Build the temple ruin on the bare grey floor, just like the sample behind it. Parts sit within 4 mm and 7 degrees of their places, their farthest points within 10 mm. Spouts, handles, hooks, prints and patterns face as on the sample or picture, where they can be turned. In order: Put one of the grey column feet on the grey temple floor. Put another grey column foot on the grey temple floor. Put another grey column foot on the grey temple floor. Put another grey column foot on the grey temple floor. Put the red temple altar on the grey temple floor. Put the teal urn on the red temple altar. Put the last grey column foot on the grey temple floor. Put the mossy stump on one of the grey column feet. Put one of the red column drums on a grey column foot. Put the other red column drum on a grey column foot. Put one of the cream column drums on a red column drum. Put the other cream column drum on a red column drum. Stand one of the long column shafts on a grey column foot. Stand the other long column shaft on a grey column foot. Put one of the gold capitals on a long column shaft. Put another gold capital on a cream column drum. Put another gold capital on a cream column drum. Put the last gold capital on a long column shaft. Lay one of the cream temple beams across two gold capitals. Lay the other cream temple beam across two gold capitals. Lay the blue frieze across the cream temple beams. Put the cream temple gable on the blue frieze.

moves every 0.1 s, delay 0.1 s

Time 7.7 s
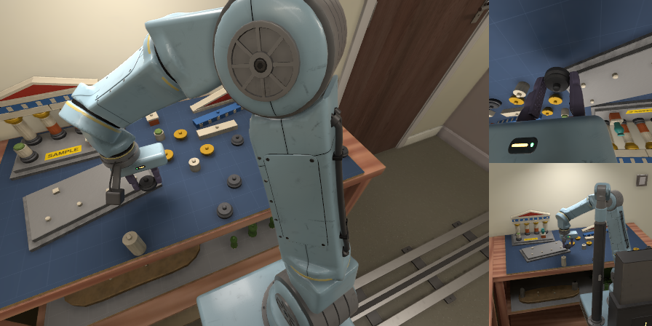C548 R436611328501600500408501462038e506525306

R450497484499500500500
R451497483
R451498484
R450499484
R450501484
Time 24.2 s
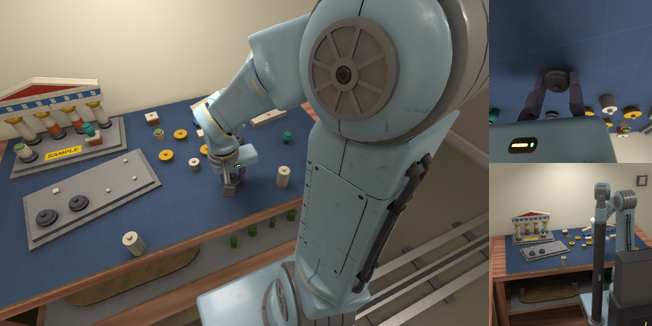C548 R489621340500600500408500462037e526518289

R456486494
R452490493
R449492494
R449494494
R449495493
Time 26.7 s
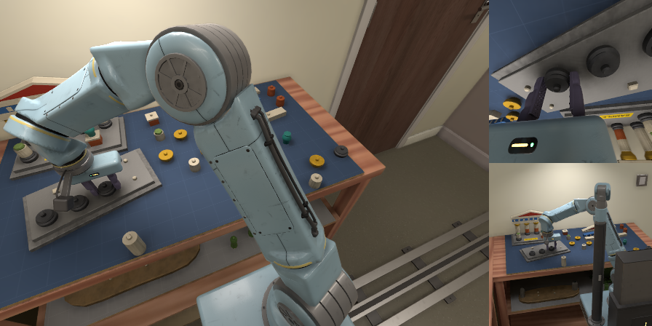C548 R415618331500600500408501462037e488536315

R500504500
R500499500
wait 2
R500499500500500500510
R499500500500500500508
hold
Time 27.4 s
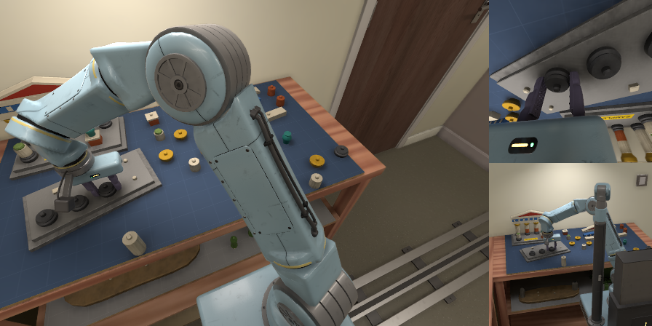C548 R415619330500600500408500462041e489536315

hold
hold
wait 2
R499496499
R499490499
R499478499
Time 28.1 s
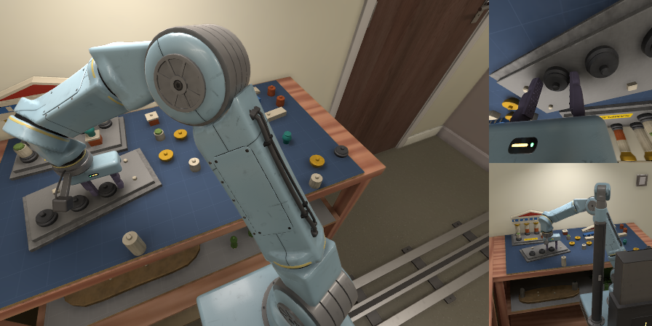C548 R414617330500600500408500462046e489536315

R502469502
R517474511
R533485521
R543495527
R544501528500500500505
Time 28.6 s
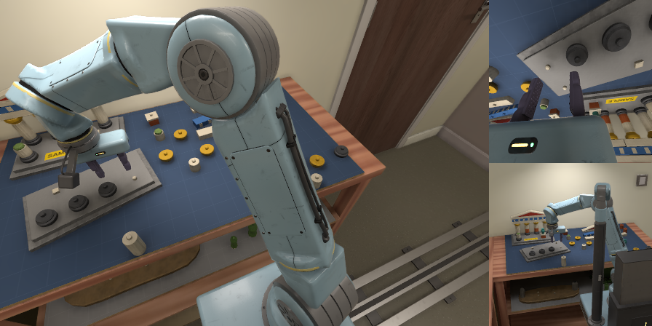C548 R424606336500600500408500462046e496531312

R545503529e529491501
R546503529
R545503528
R545503528
R545503529
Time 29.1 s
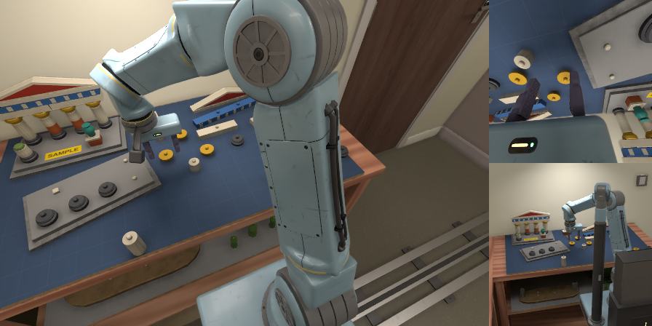C548 R449607352500600500408500462051e511526311

R545503529
R545503529
R546503529
R544504528
R544505528
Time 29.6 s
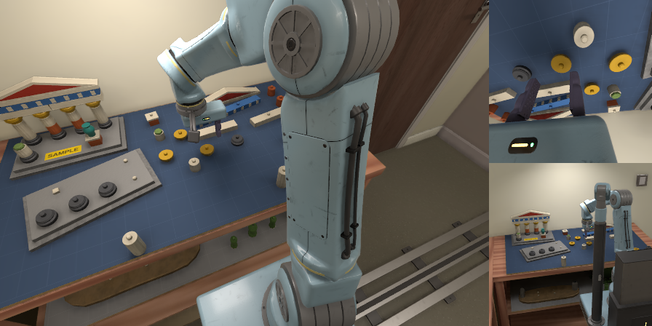C548 R474609367500600500408500462051e521524311

R539508525
R533509521
R522511514
R512511507
R503507502
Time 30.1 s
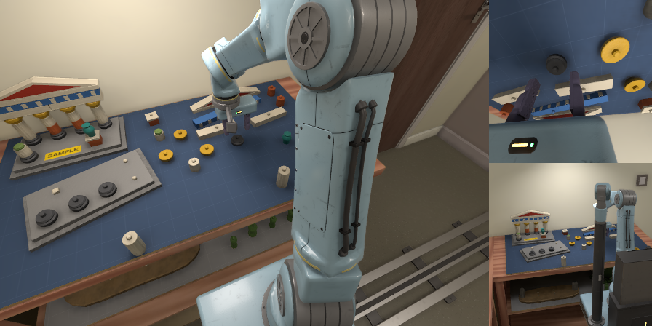C548 R491614378500600500408500462051e527525315

hold
R500500500
hold
R500501500
R500507500
R500515500
R500519501
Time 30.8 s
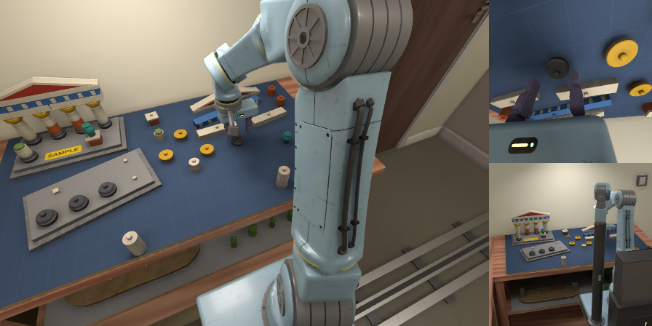C548 R491617378500600500408500462051e527525316

R500519500
R500512500
R500505500500500500475
R501501501
R502501501
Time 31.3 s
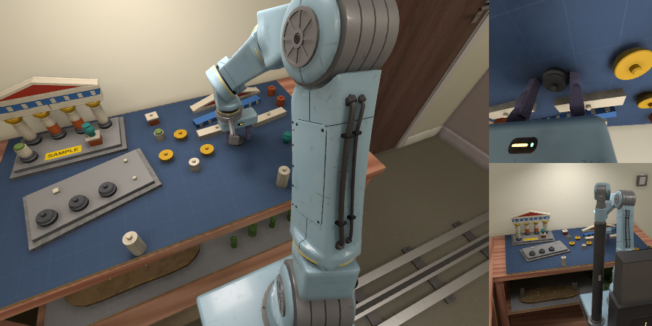C548 R491624379500600500408500462047e526527320

hold
hold
hold
hold
R500492500e504499498
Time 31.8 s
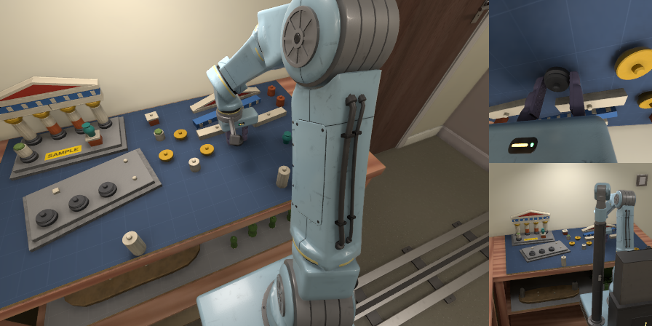C548 R492624379500600500408500462038e526527320

R498484498
R489475493
R477470487
R467474479
R460483475
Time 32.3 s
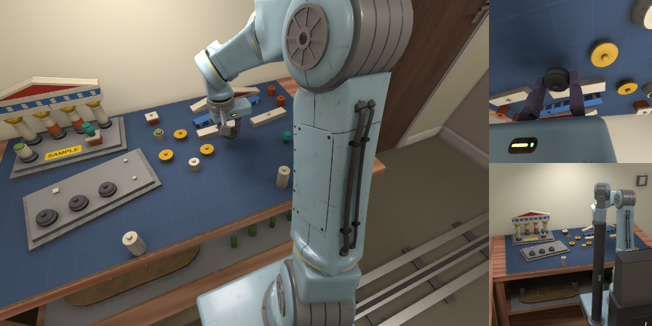C548 R485613375500600500408500462038e526525315

R455491473
R455495473
R455498473
R454499471
R456501472
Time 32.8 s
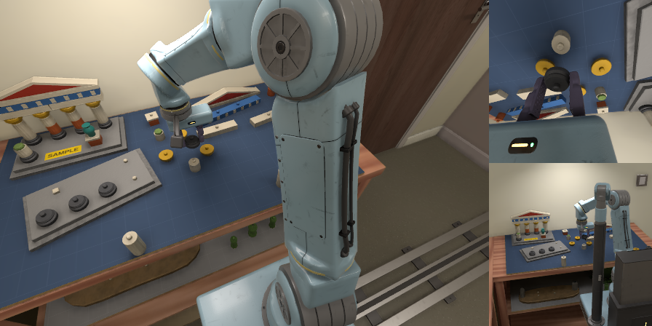C548 R461609360501600500408501462038e518524311

R455501472
R455501473
R455502473
R459505475
R467507479e480509508
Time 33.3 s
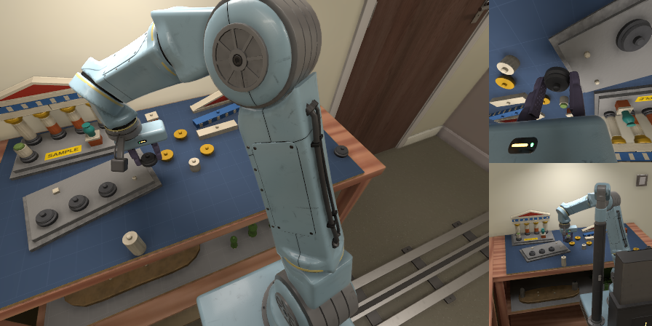C548 R436610345501600500408501462038e506527312

R479509487
R489510494
R496507498
hold
hold
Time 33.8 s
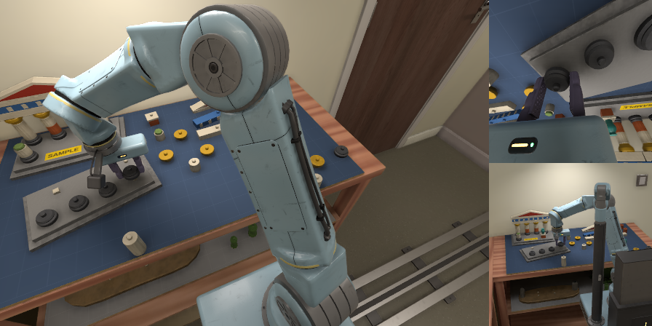C548 R428614340500600500408500462038e499531315

hold
R500503500
R500507500
R500508500
R501507500
R501507500
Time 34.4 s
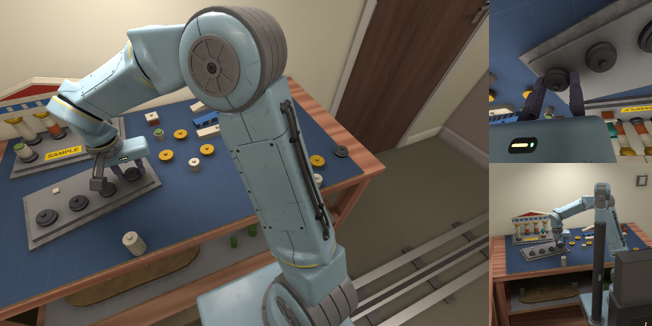C548 R428616340500600500408500462038e499531316

R500507500
R500508500
R500508500
R500503500
R500499500
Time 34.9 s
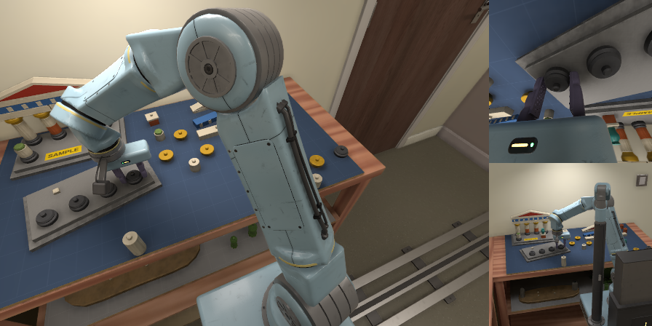C548 R428619340501600500408501462038e498532317

hold
hold
R500499500500500500510
R499500500500500500507
hold
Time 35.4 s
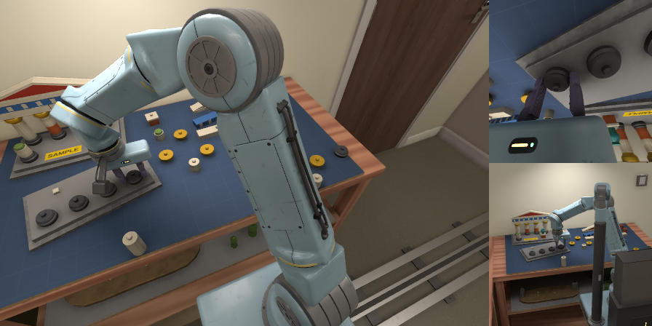C548 R428618340500600500408500462044e498532317

hold
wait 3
R499496499
R499490499
R499481501
R499476507
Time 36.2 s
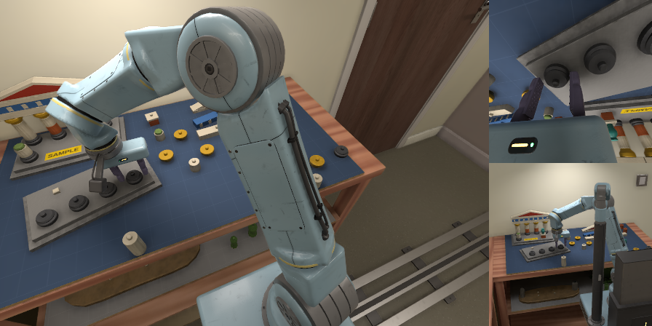C548 R427615340500600500408500462045e498532316

R498481523
R497491540500499500500
R496497549500498500500
R496498549500497500503
R496499549500497500500
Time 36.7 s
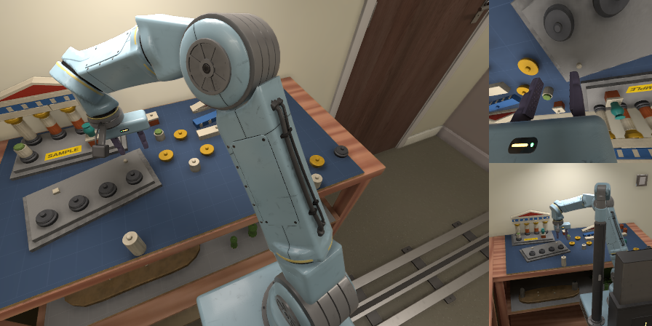C548 R426608360501600500409500459047e496536324

R496500549500498500500
R497500549500498500500
R496500548500497501500
R496501549500497501500
R496503547501498500500
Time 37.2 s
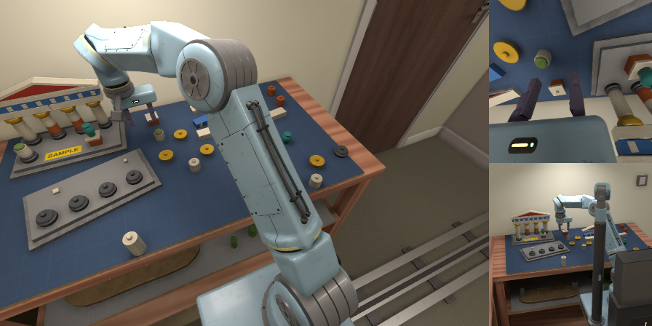C548 R424608384500600499411500455048e491547335

R496505541501498500500
R497507533
R499509521
R499509509
R499505503
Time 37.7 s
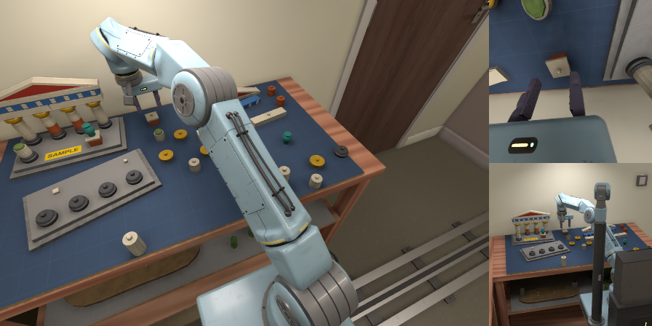C548 R423612401500600500412500453048e483562345

hold
hold
hold
hold
R500507500
R500515500
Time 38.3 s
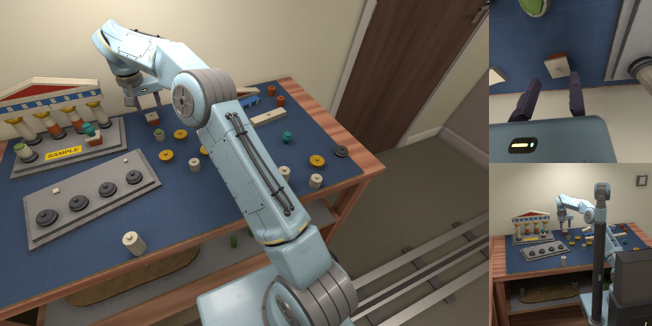C548 R423613402500600500412500453048e483563346

R500519500e504504506
R500517500
R501512500
R500506500500500500474
R501502501
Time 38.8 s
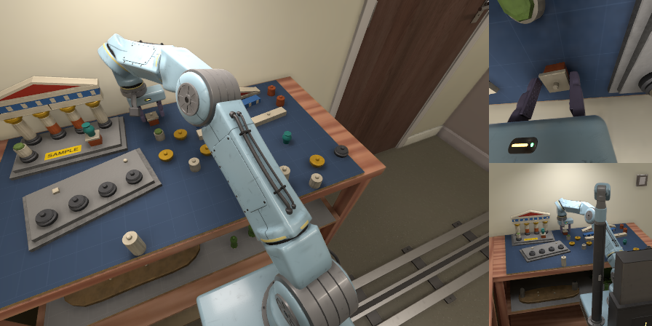C548 R423621401500600500412500453048e484564348

R502501501
hold
hold
hold
R500492500
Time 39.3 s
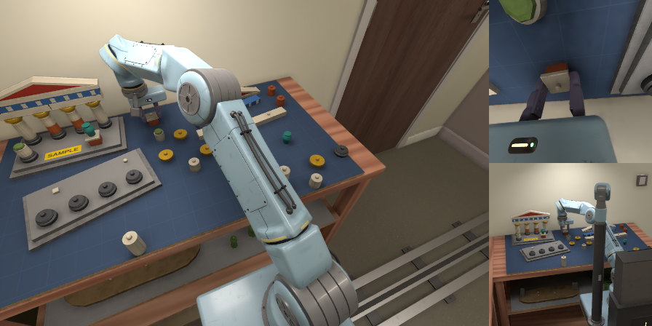C548 R423621402500600500412500453035e485564348

R500483500
R499469498
R497459496
R493455488
R489457479500499500500
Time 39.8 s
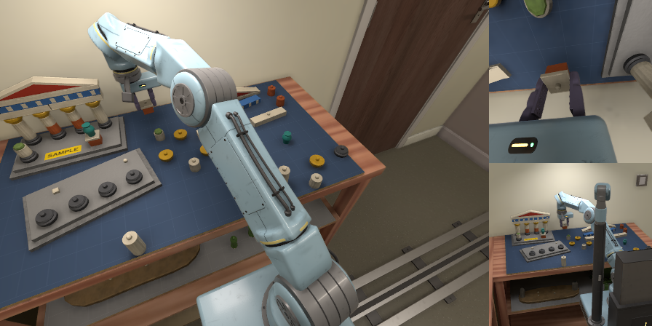C548 R423606400500600500411500454035e483563345

R484468469500498500500
R480479462500498500500
R476491456499498499500
R476501454499497499500
R476508455500497500500
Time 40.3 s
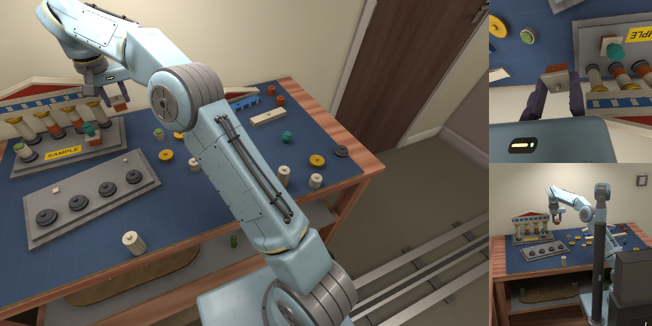C548 R412594381501600500413501451035e478556335

R476509454500498501500
R476510455500498500500e495492485
R476511455500497500500
R477510456500497500500
R476511455500498500500
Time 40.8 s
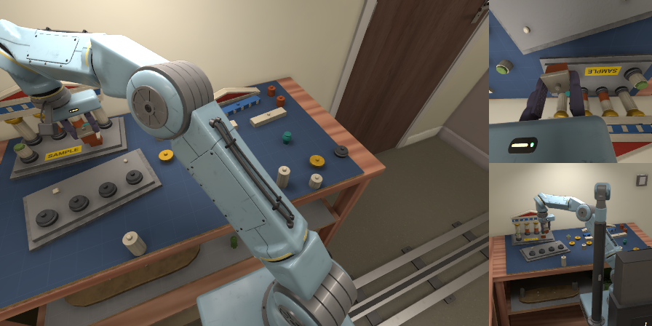C548 R399600356500600500416500446035e475551325

R476512456500498500500
R477513456500497500500
R480514462
R483515468499499500500
R489514481
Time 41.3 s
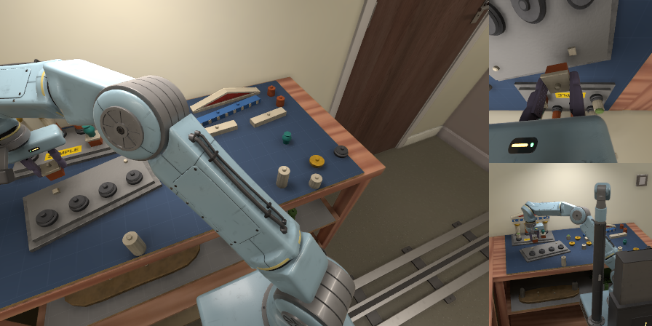C548 R387607334501600500418501443035e467552316

R495512491
R498507496
R500502499
hold
hold
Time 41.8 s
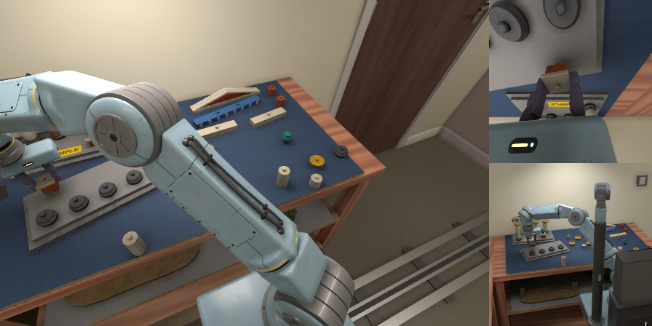C548 R385611330501600500418500443035e464553315

R500503500500499500500
R500507500501498500500
R500509500
R500508500
R500507500
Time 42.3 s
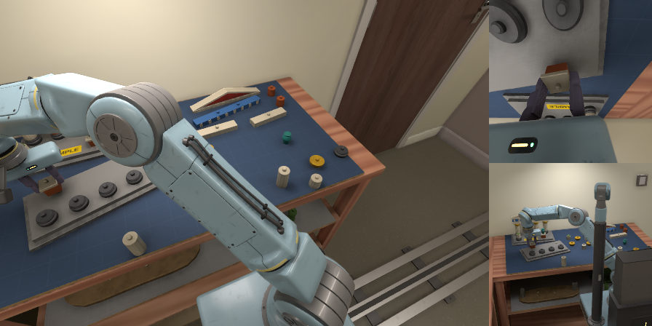C548 R385614330501600500419501441035e464554315

R500506500
R500508500
R500508500
R500504500
R500500500
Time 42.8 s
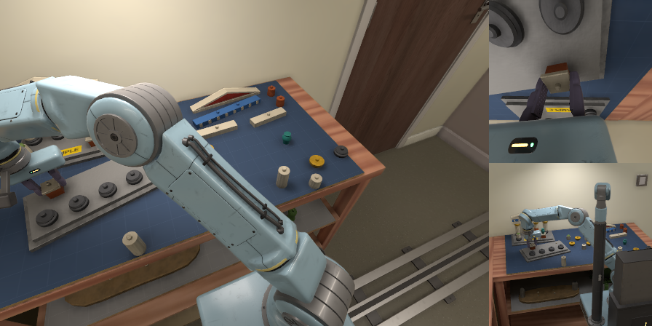C548 R385616329500600501419501441035e464554315

R500499500
hold
hold
R500499500500500500510
R499500500500500500507
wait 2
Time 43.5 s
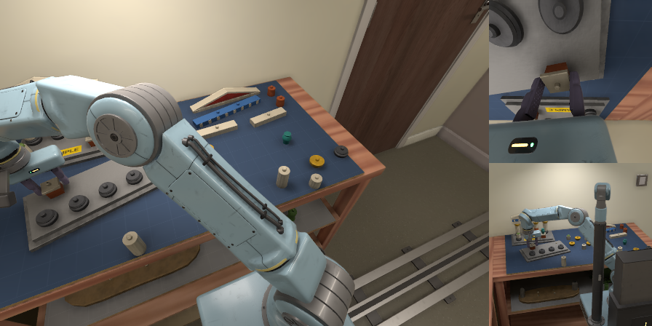C548 R384616329500600500419501441042e464554315

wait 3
R499496499
R499490499
R499478499
R503468501
R520473507e521483504
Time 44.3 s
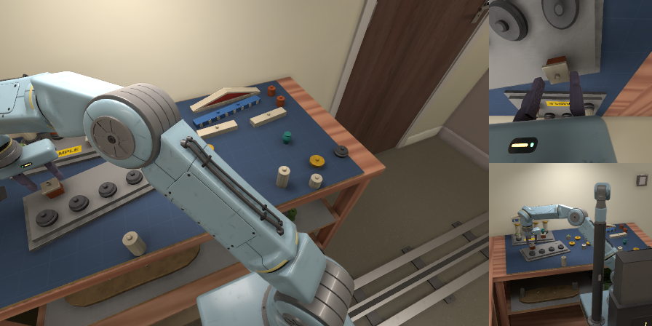C548 R384607329501600500419501441042e464552313

R539485514
R550495518500502500500
R550500516500503500497
R552502518499503500500
R553502518499503500500
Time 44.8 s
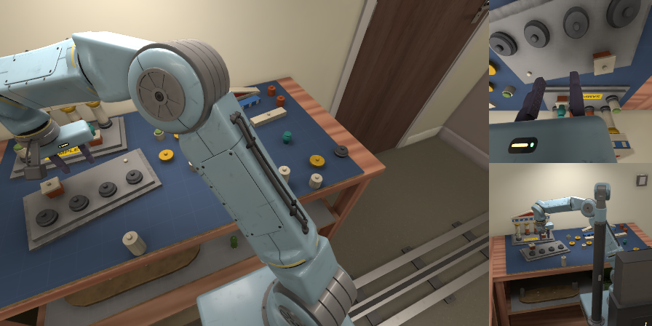C548 R409603338500600500417500444039e487537317

R553502518500502500500
R551502517500502499500
R551502518500503499500
R550502518500503500500
R552501518500503500500
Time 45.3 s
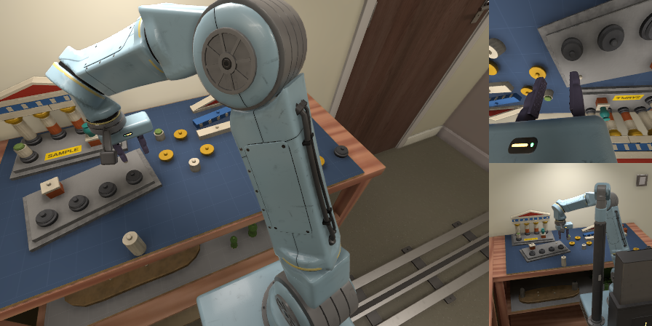C548 R435605347500600500415500448039e503529313

R551501518500503499500
R552502518500503499500
R552502518500502500500
R552502518500502500500
R552502518500503499500
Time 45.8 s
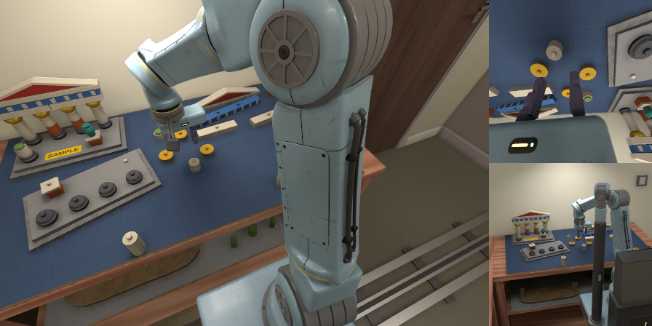C548 R466606357500600500412500452039e520522305

R551502518500503499500
R550502517500503500500
R552502518501503500500
R551502518501503500500
R551502518500503500500
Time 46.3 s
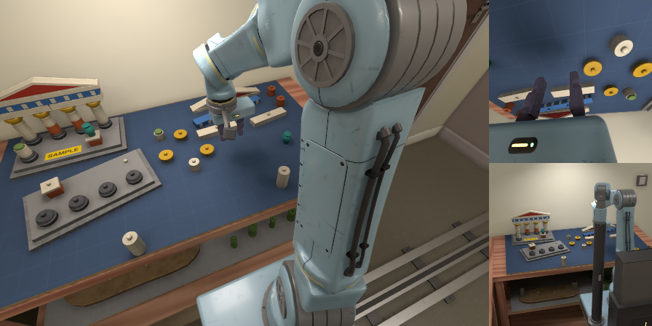C548 R491607366500600500410500457039e526520301

R552502519
R552503518500502499500
R550505517500503499500e514502509
R546507516e515503511
R539509514500501500500
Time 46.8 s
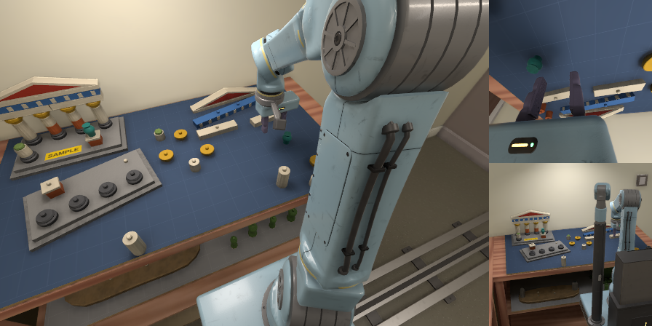C548 R519609375500600500408500461039e532521303

R526510510
R514510505
R505507501
hold
hold
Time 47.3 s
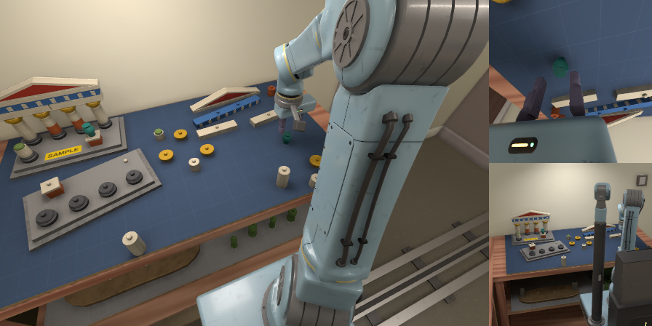C548 R529613379500600500408500461039e537522308

hold
hold
R500508501
R500515501
R500520500
R500519500
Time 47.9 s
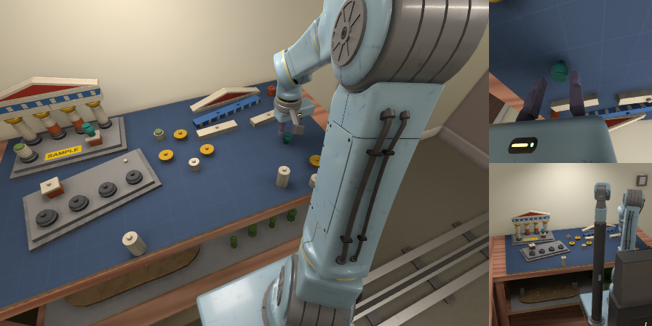C548 R529617379500600500408500461039e537523309

R501512500
R501505500500501500475
R501501500
R501501501
R502500501
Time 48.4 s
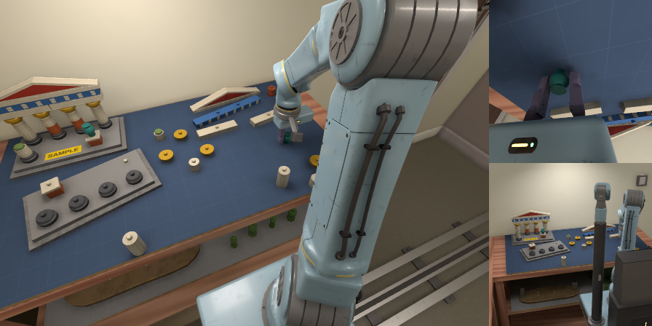C548 R530622379500600500407500462027e537524312

hold
R500500500
hold
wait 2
R497492499
R492485497
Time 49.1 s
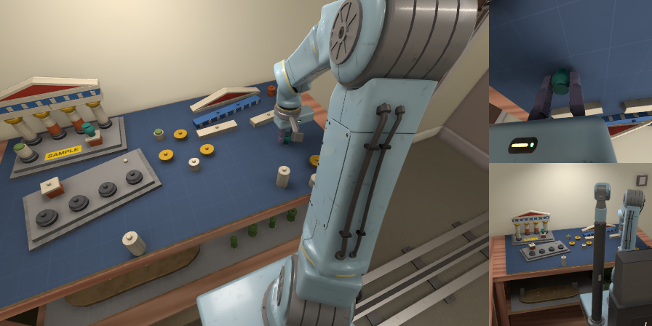C548 R530622379500600500407500462026e537524313

R478482492
R463483488
R454486484
R451490483
R448493483
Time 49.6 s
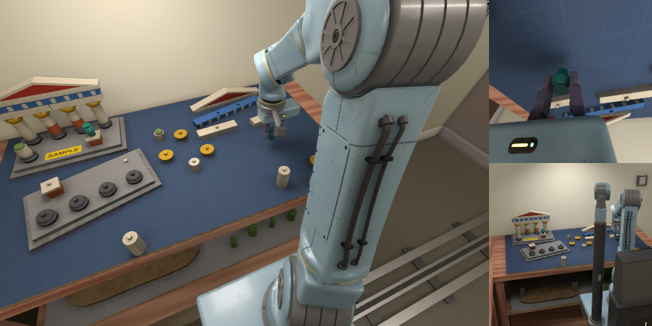C548 R516614374500600500407500462026e532521305

R448494483
R449494483
R449494483
R449495483
R449495483
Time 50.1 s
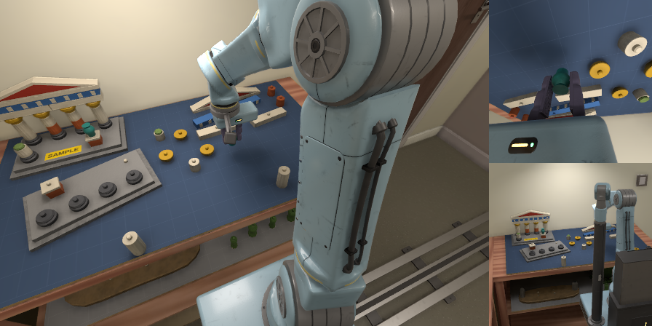C548 R485610364501600500407500462026e524521304

R449495482
R449495482
R450495483
R450495484
R448495483
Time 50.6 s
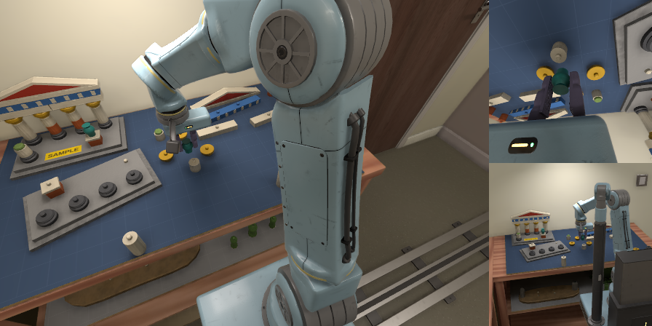C548 R457607355500600500407500463026e514524308

R449495483e477511514
R448495483
R450495484
R449494482
R449495482
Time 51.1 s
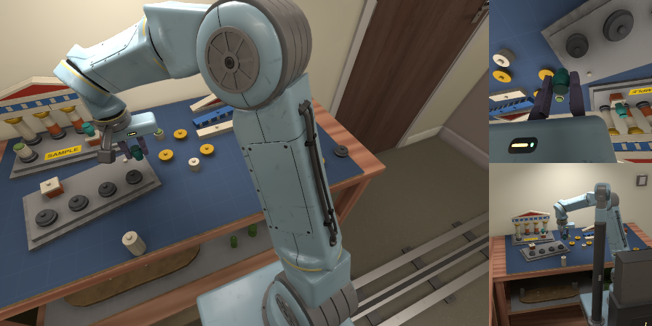C548 R431604346500600500407500463026e502529314

R449495483
R448496483
R448496483
R449497483500499500500
R453500484
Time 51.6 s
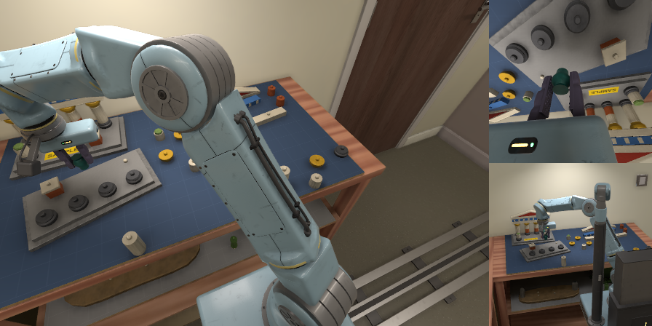C548 R403601337501600500407501463026e481540315

R459504486
R473507491
R486509496
R495506499
hold
